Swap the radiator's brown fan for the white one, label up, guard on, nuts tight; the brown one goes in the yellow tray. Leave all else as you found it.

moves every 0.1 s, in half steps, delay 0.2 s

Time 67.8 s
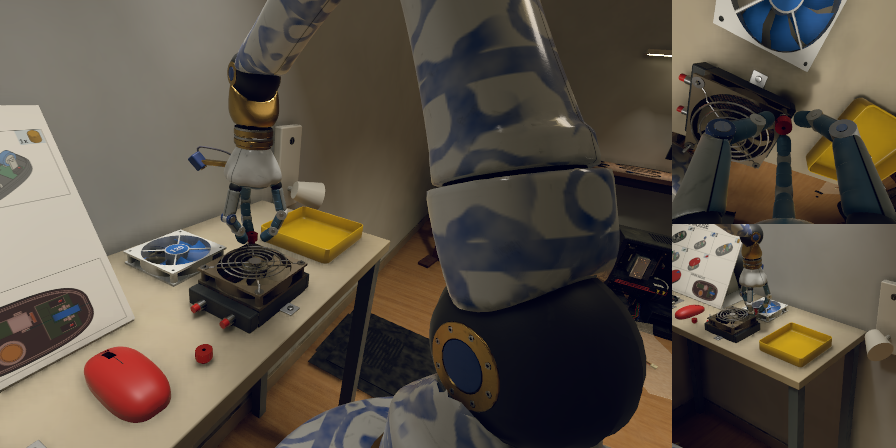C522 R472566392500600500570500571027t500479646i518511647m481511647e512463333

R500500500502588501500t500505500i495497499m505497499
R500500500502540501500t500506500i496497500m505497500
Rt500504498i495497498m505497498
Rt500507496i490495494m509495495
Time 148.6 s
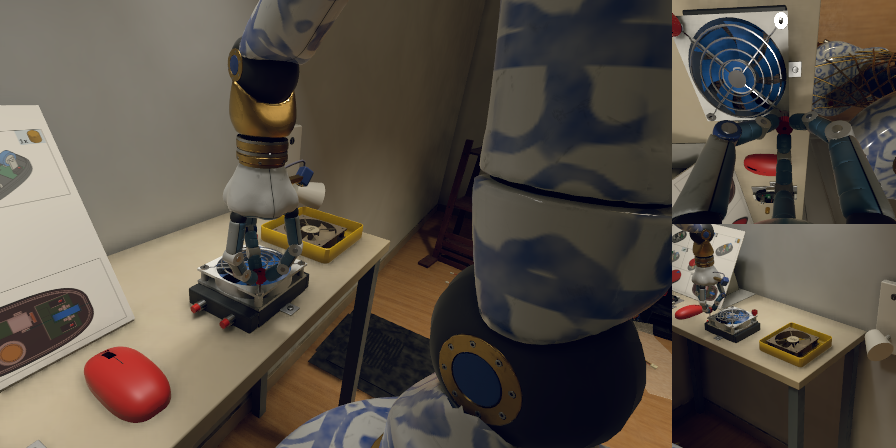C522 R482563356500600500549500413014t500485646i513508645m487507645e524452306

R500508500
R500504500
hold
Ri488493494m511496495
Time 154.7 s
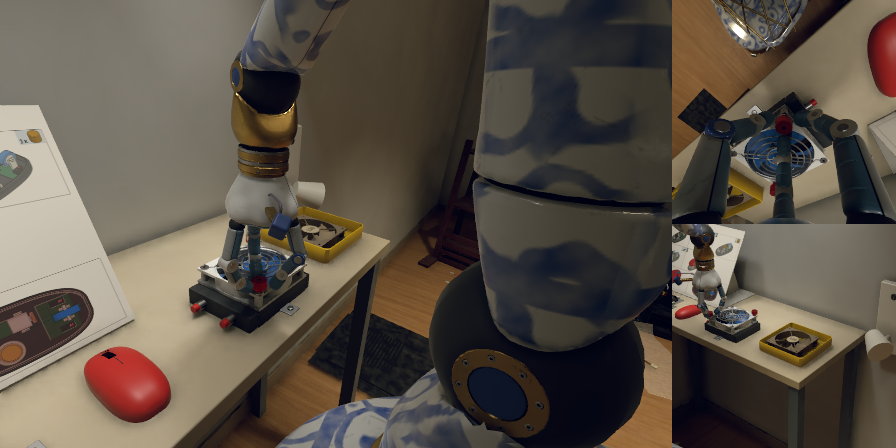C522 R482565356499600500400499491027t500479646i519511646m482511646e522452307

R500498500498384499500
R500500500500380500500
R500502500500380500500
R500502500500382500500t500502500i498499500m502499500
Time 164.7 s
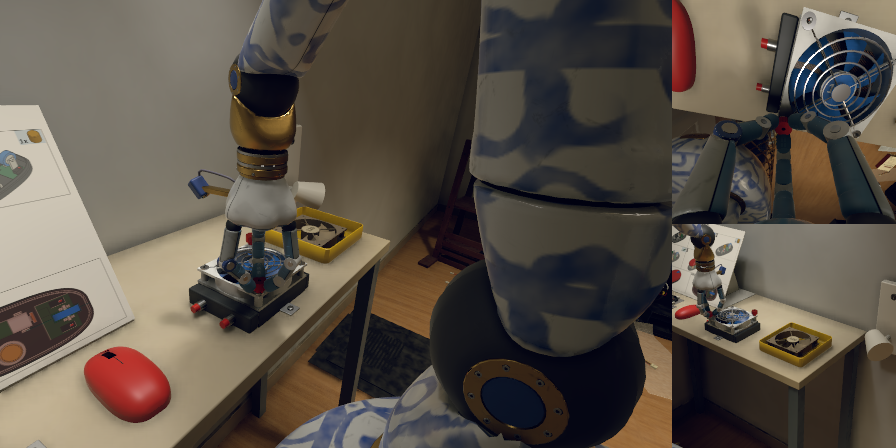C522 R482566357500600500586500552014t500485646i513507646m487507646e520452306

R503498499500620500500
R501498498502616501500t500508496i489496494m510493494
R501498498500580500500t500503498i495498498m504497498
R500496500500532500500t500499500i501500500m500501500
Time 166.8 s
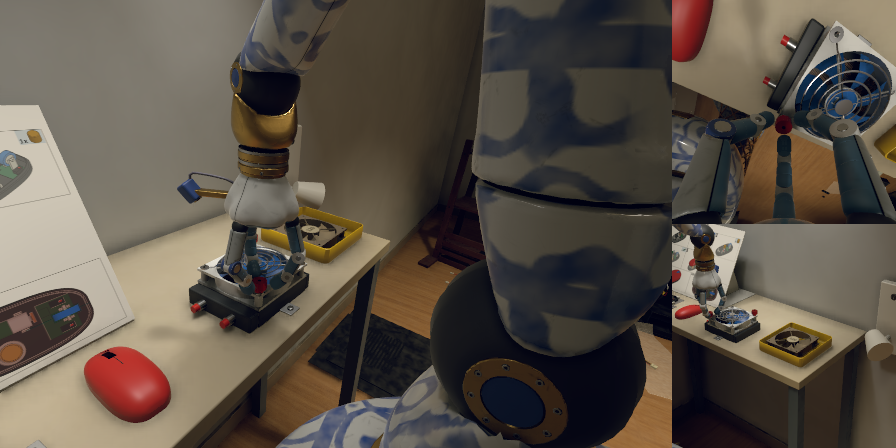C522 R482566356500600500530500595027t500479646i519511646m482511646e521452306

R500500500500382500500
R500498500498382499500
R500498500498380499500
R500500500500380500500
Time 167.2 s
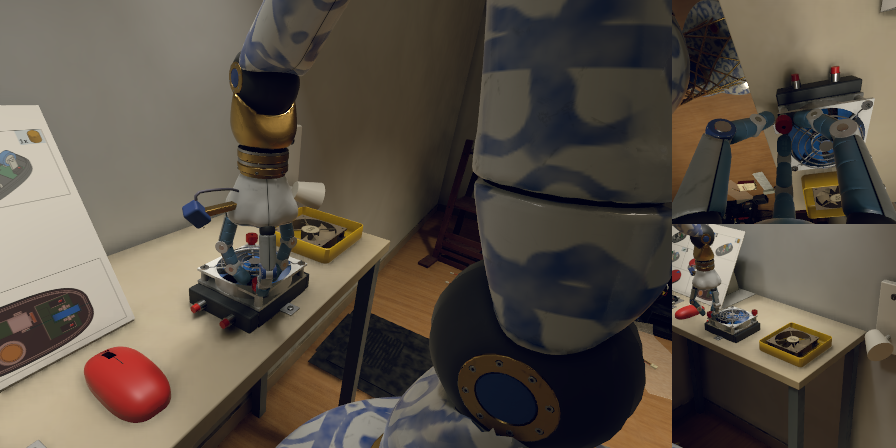C522 R482566356500600500445500584027t500479646i519511646m482511646e521452306

R500500500500382500500
R500500500500380500500
R500500500500380500500
R500500500501382498500
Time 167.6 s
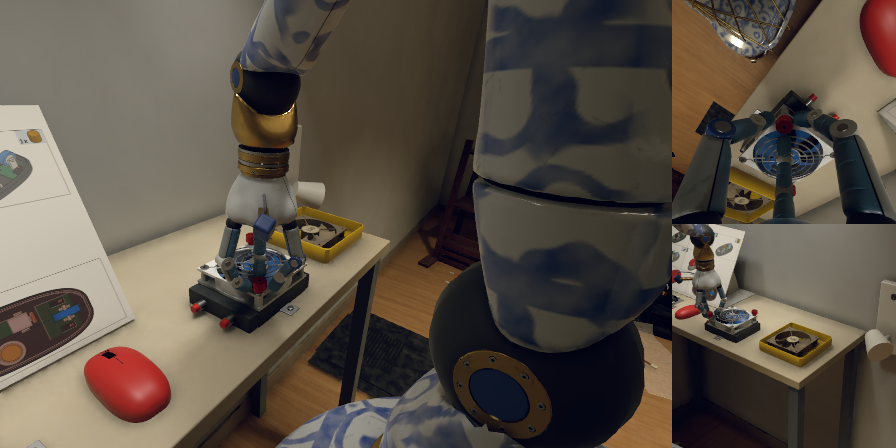C522 R482566356499600500400499509027t500479646i519511646m482511646e522452307

R500500500501382498500
R500500500498380499500
R500500500498380499500
R500502500500380500500
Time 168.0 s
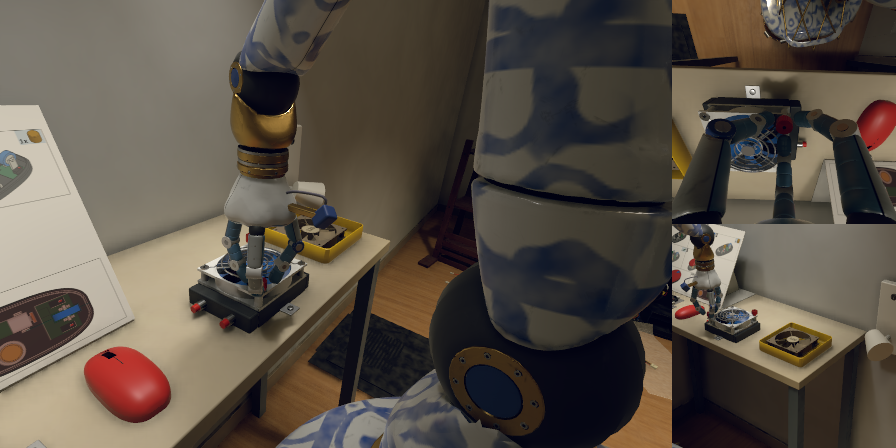C522 R482566356500600500430500428027t500479646i519511646m482511646e522452307

R500502500500382500500t500503500i497498500m503498500
R500502500500382500500t500504500i496498500
R500500500500396500500t500504500m504498500
R500500500500442500500t500504500i496498500m504498500
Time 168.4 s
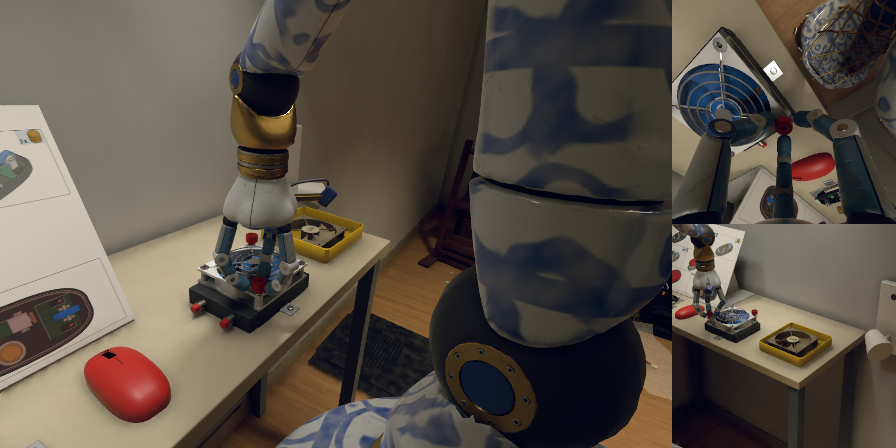C522 R482566356500600500513500401024t500480646i517510646m483510646e522452308

R500500500500482500500t500504500i496498500m504498500
R500500500500498500500t500502500i498499500m500499500
Rt500503498i496497497m504497497
R500500500500516500500t500506497i491495495m509495495
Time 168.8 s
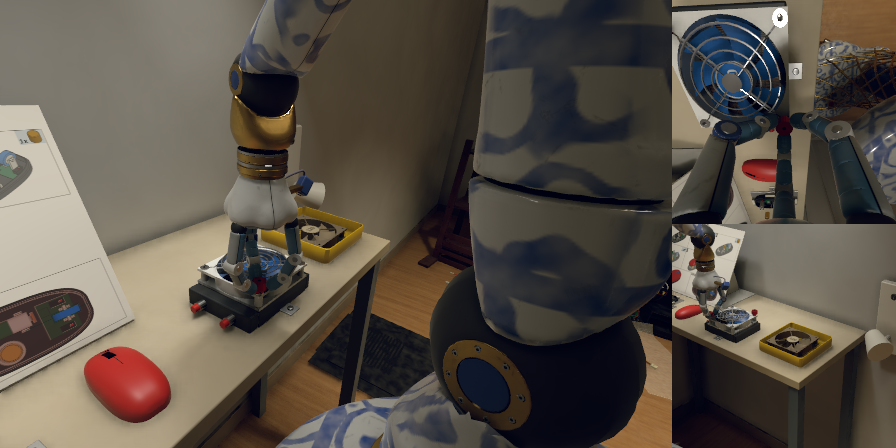C522 R482566356500600500549500413017t500484647i514508647m486509647e522452308

R500500500500560500500t500508496i489494494m512494494
R500498500500600500500t500506497i492496496m509495496
R500498500500616500500t500507497i491495495m509495495
R502500501502618501500t500508496i489495494m510494494
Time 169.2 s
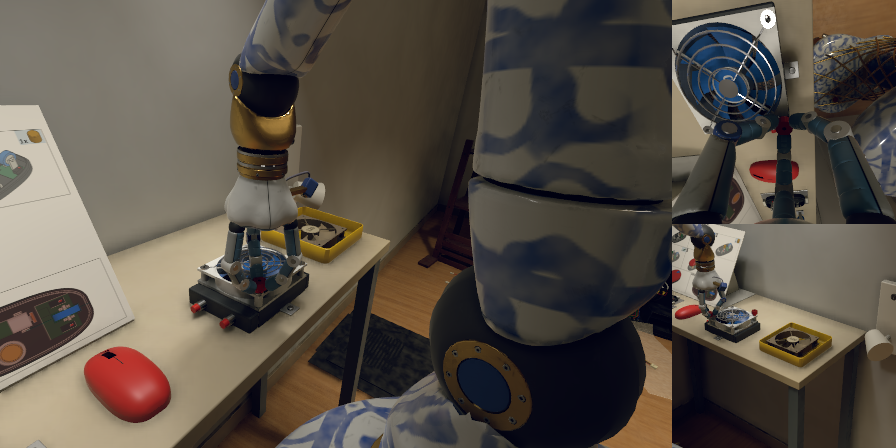C522 R482566356500600500520500402015t500485646i513507646m487508646e522452308

R500500500502620501500t500509495i487494493m512493493
R500498500500618500500
R500498500500618500500
R500498500500620500500t500509496
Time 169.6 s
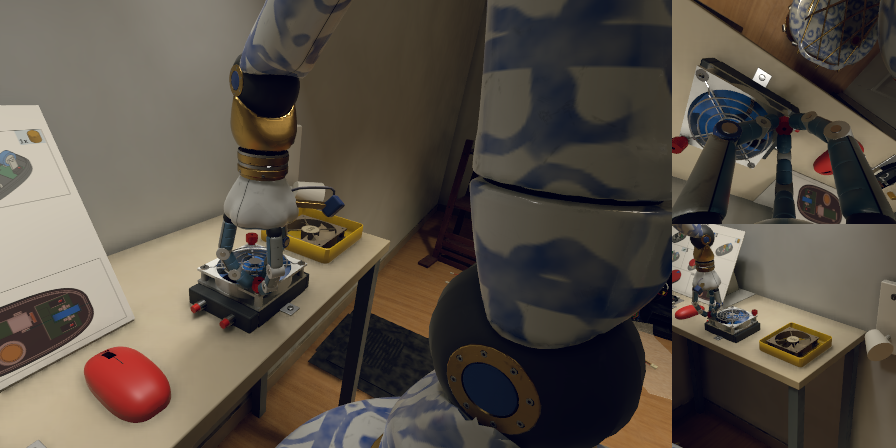C522 R482566356500600500437500422014t500485646i513507646m487507646e522452307

R500498500500618500500
R500498500500618500500
R500498500502620501500
R500498500502618501500
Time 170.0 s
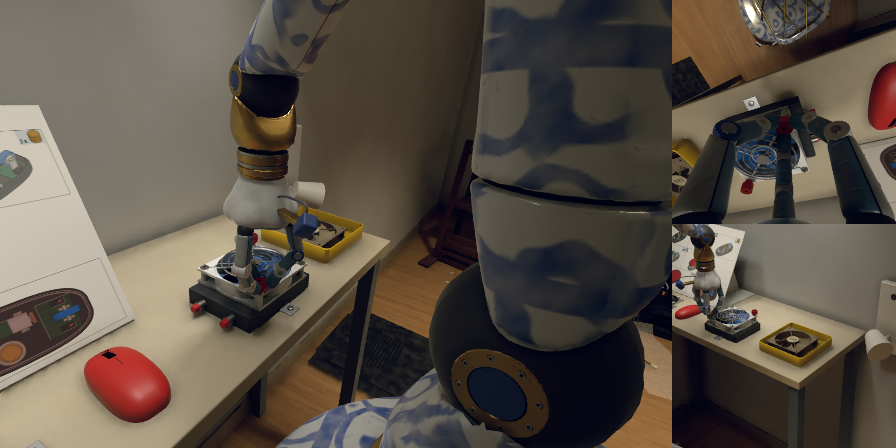C522 R482566356500600500400500501014t500485646i513507646m487507646e521452307

R500498500500620500500
R500498500499620502500
R500498500502620501500
R500498500502620501500
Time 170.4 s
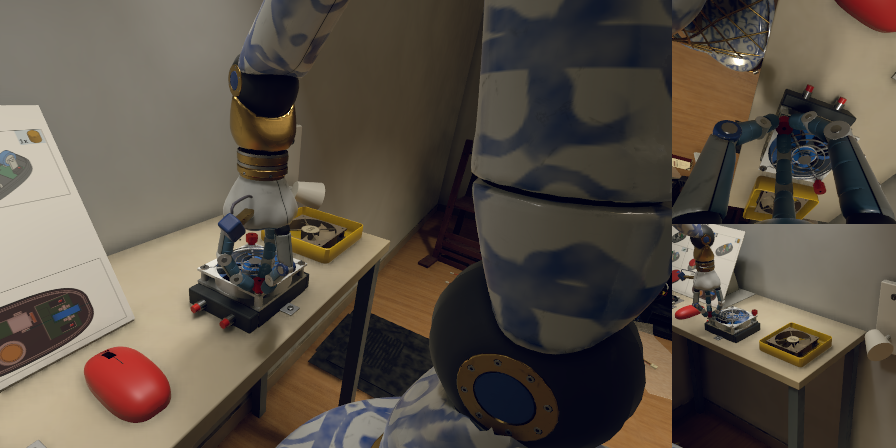C522 R482566356500600500438500578014t500485646i513507646m487507646e521452307

R500498500500620500500
R500498500500618500500
R500498500502618501500
R500498500502620501500
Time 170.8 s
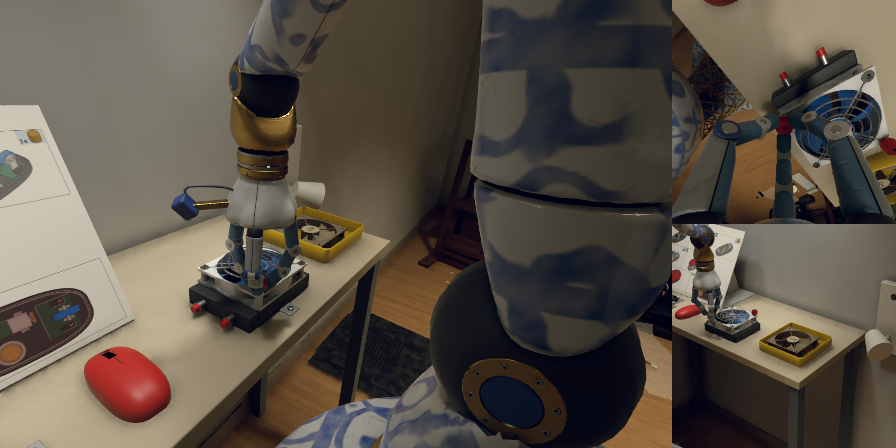C522 R482566356500600500522500597014t500485646i513507646m487507646e520452306

R500498500500620500500
R499498502500618500500
R500498500502620501500
R502498501502620501500
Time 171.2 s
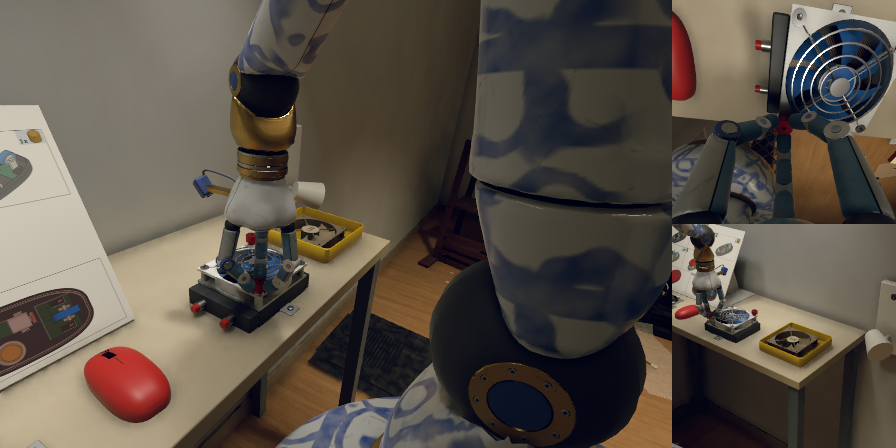C522 R482566356500600500590500543014t500485646i513507646m487507646e519452306

R502498501500618500500
R500498500500604500500t500506497i492496496m508496496
R500498500500560500500t500502499i498499499m502499499
R502496501t500499500i501500500m499500500
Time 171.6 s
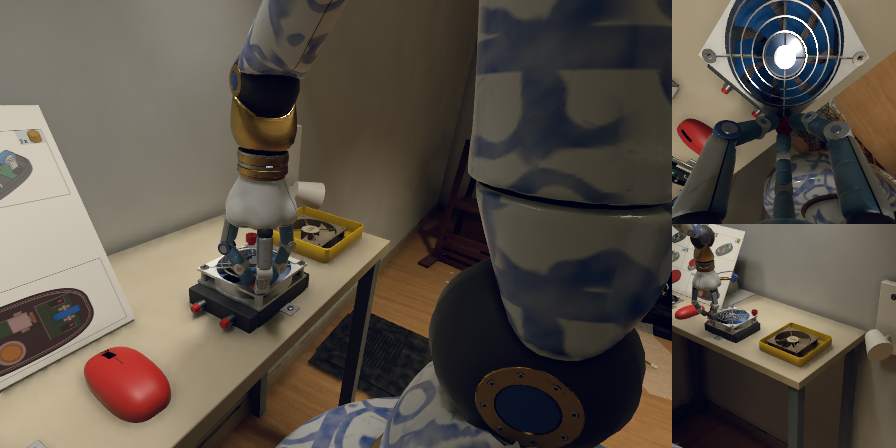C522 R482566356500600500591500458014t500485646i513507646m487507646e519452305

Rt500499500i501501500m499501500
Rt500498500i502501500m499501500
Rt500498500i502502500m499501500
Rt500498500i502502500m498501500
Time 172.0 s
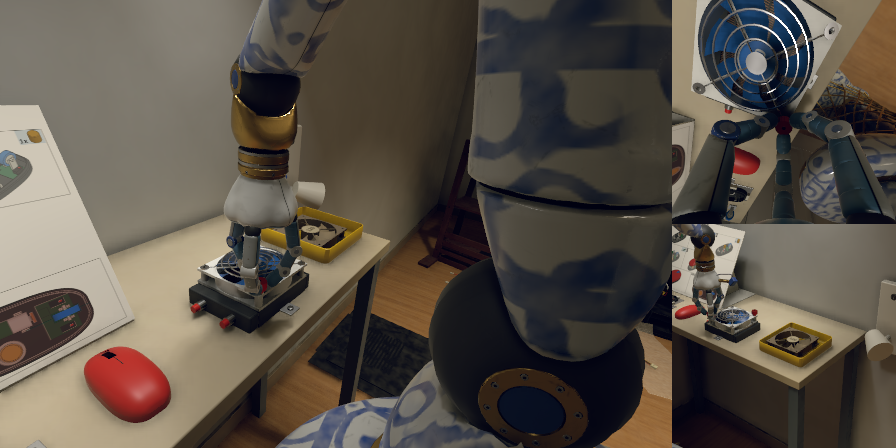C522 R482566356500600500582500443020t500482646i515508646m484508646e519452305

hold
R500500500500474500500i502501500m499501500
R500498500500426500500t500499500m499501500
R500498500500392500500t500498500m499501500
R500500500500382500500
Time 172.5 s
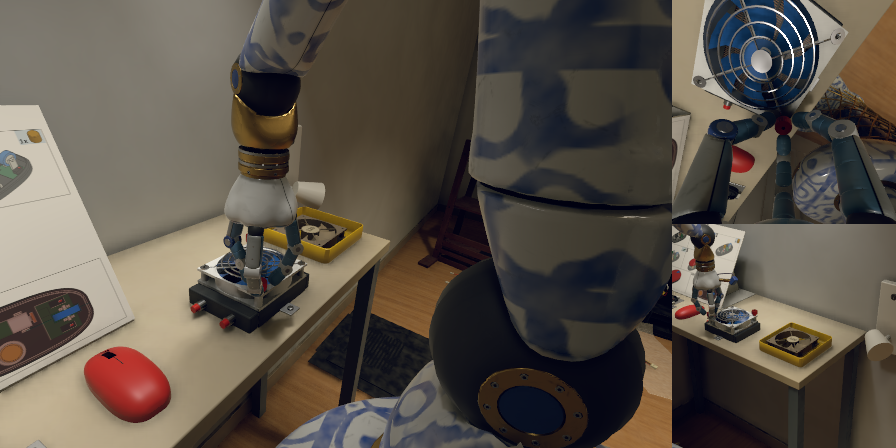C522 R482566356500600500594500466024t500480646i517510646m483510646e520452305

R500500500500382500500m499501500
R500500500500382500500
R500500500500382500500
R500498500498382499500
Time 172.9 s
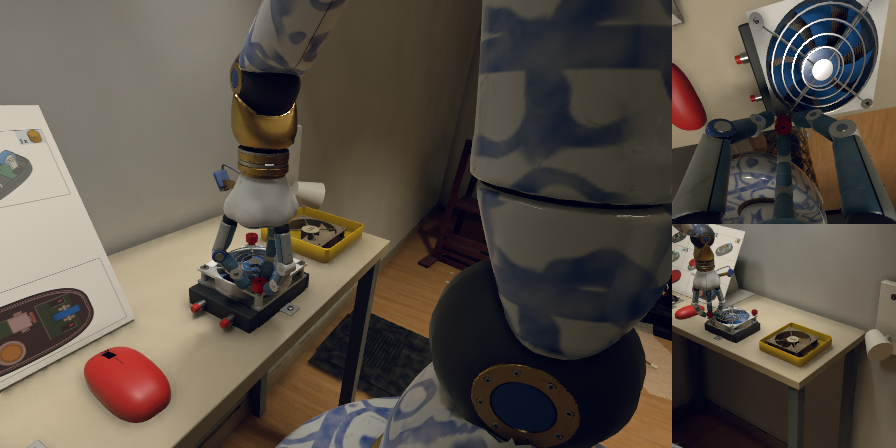C522 R482566356500600500585500552026t500479646i518510646m482511646e520452306

R500498500498380499500
R500500500500380500500
R500500500500382500500
R500500500500382500500
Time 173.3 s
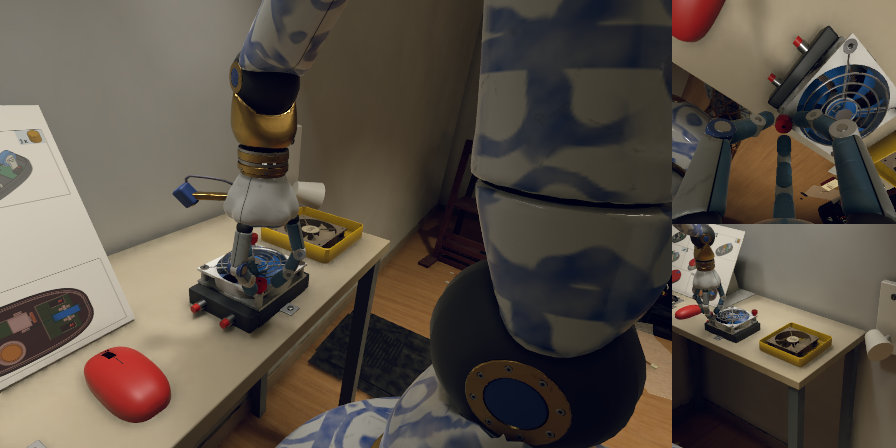C522 R482566356500600500513500599027t500479646i518510646m482511646e521452306

R500500500498380499500
R500500500498380499500
R500500500500382500500
R500500500500382500500
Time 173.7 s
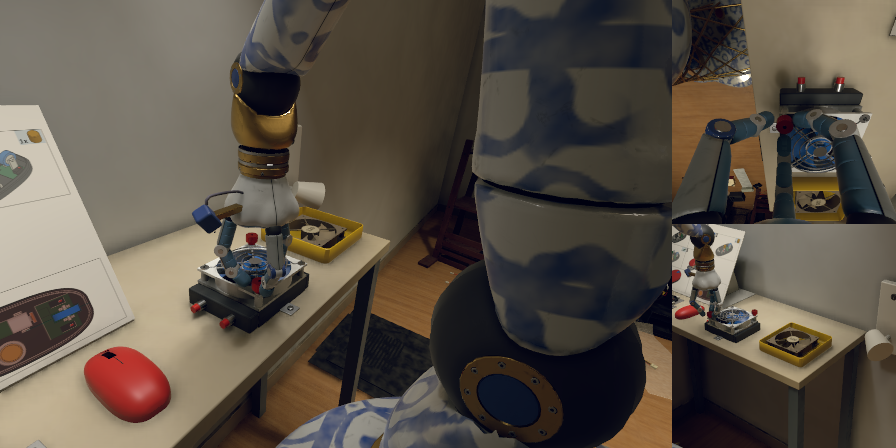C522 R482566356500600500431500572027t500479646i518510646m482511646e521452306

R500498500500380500500
R499498502500380500500
R500500500500380500500
R498500499501382498500
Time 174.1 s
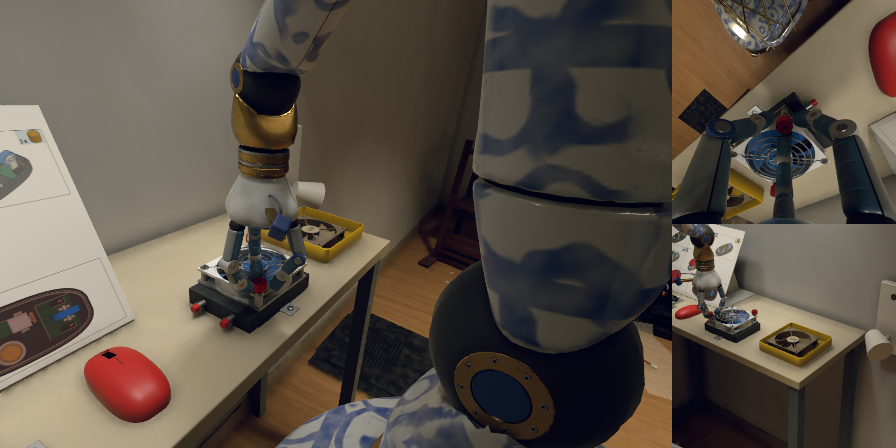C522 R482566357499600500400499491027t500479646i518510646m482511646e522452307

R500500500501382498500
R500500500498382499500
R500500500498380499500
R500502500500380500500
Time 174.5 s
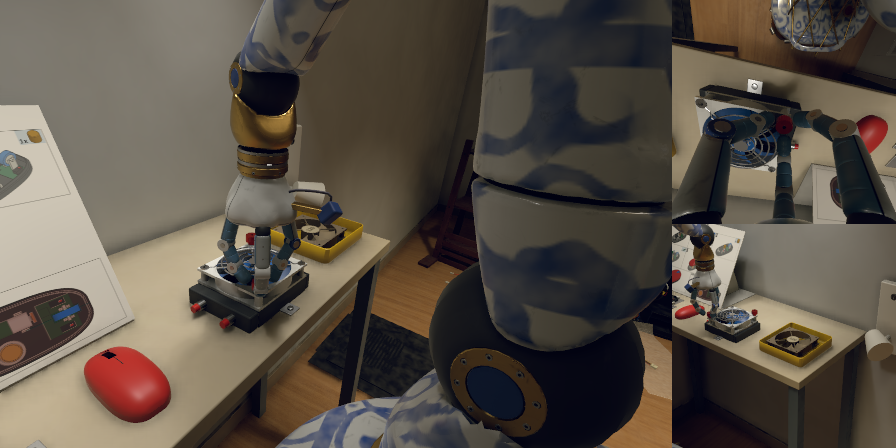C522 R482566356500600500445500417027t500479646i518510646m482511646e522452307

R500504500500382500500t500504500i496498500m504498500
R500502500500380500500
R500500500500408500500t500504500m504498500
R500500500500456500500t500504500i496498500m504497500
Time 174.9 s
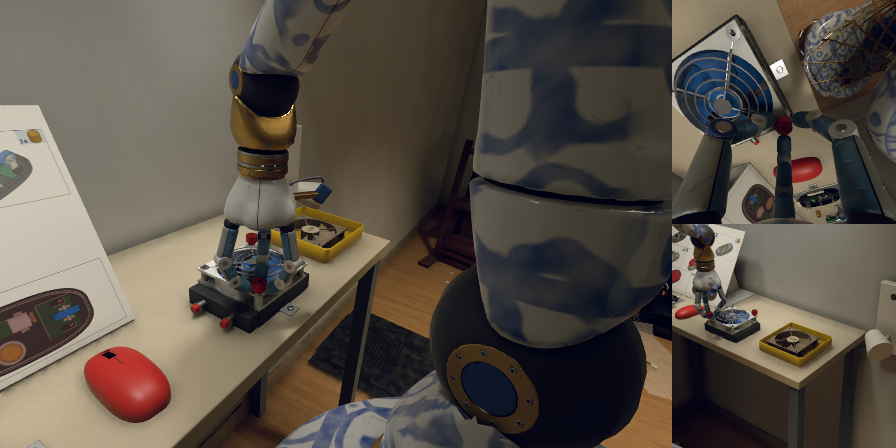C522 R482566357500600500530500405021t500482646i516509646m484510646e522452308

R500500500500488500500t500504500i496498500m504497500
Rt500500499i499499500m501499500
Rt500503498i494496496m506496496
R500500500500528500500t500509496i488492493m512493493
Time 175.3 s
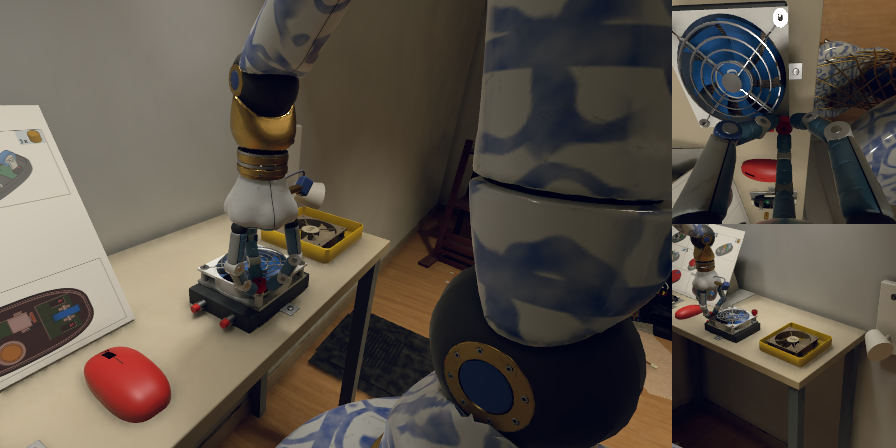C522 R482566356500600500549500413017t500484647i514509647m486508647e522452308

R500500500500576500500t500514493i483489489m518490489
R499500502500608500500t500514493i483490489m517490489
R499498502502618501500
R500498500502618501500m516489489
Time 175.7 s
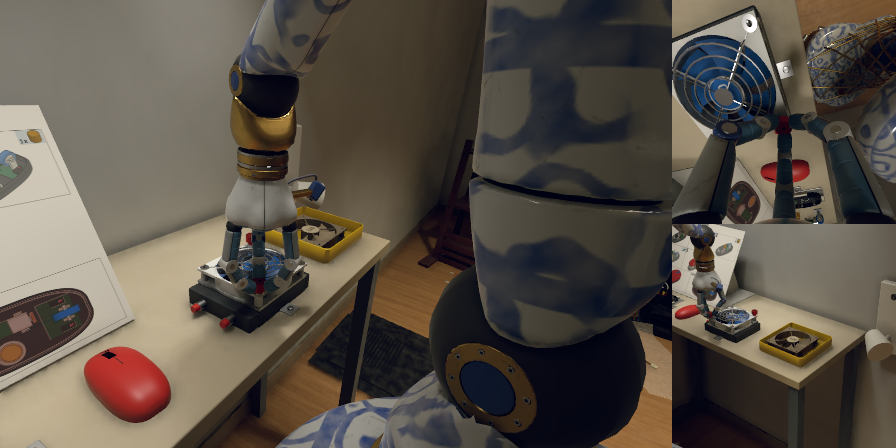C522 R482567356500600500503500400014t500485646i513507646m488508646e522452308

R502498501500618500500
R502498501500620500500
R502498501500620500500
R500498500500618500500m515488490
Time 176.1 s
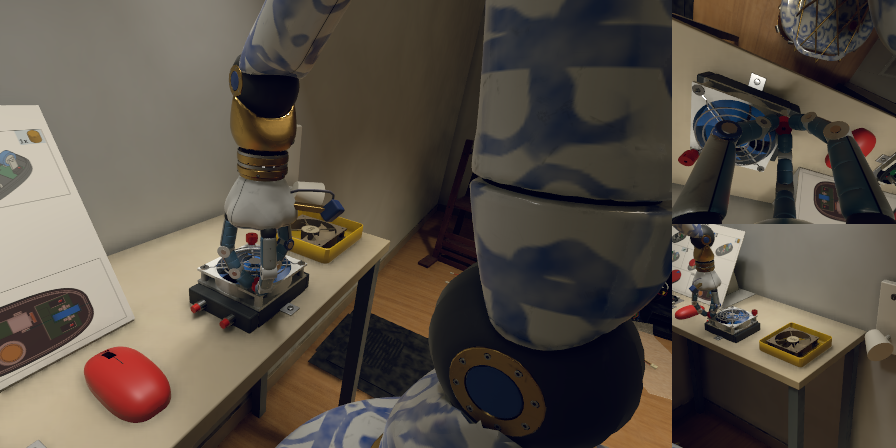C522 R482567356500600500424500435013t500485646i513507646m488508646e521452307

R502498501500618500500
R502498501500620500500
R502498501500618500500
R500498500502618501500
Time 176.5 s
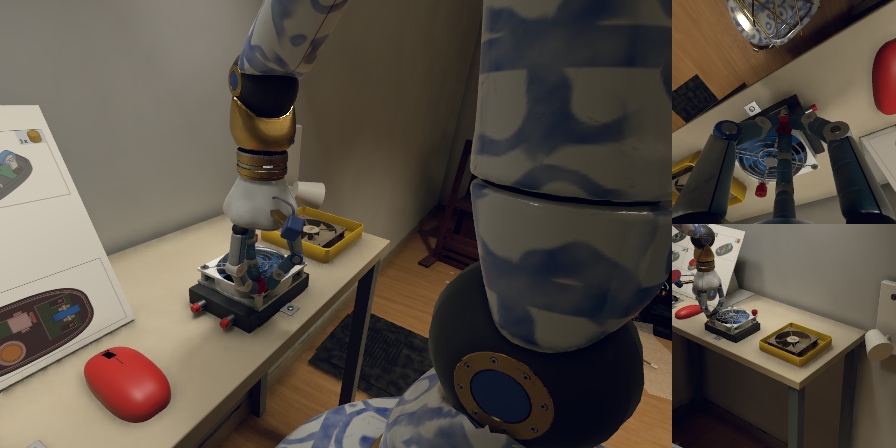C522 R482567356500600500402500519013t500485646i513508646m488508646e521452307

R500498500502620501500
R501498498500620500500
R500498500500620500500
R500498500502620501500
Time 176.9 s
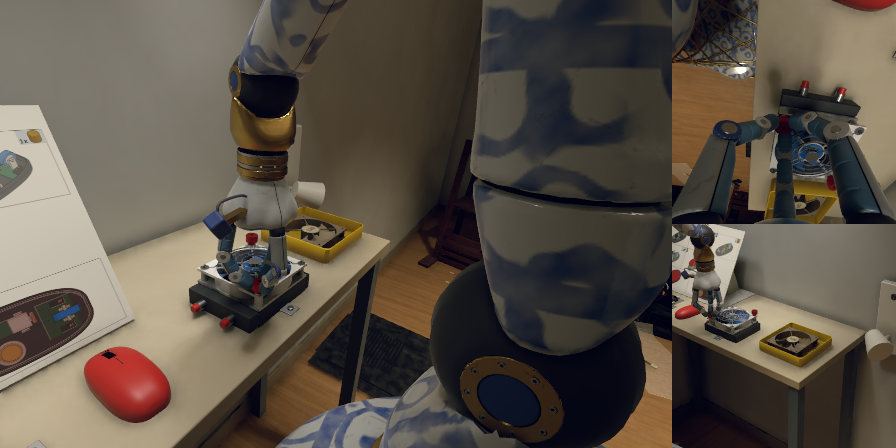C522 R482567356500600500453500588013t500485646i513507646m488508646e520452306

R501498498502620501500
R500498500500618500500m514487490
R500498500500618500500
R500498500502618501500
